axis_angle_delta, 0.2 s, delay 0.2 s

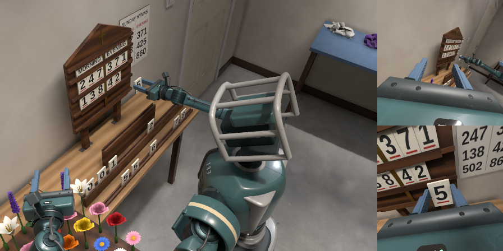R 653 -360 282, 99 -1 -13, -1 -100 0, 49. L 461 334 479, 67 -74 -3, -74 -67 0, 62. Base. Camera -33 686 1212, 27 -68 -68, -87 -47 13

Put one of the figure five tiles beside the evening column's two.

right position: 4.9 -5.3 3.5; rotation: -0.08 1.00 -0.04 2.3; gripper: 4.3
left position: 0.0 0.0 0.0
base: 0.0 0.0 0.0
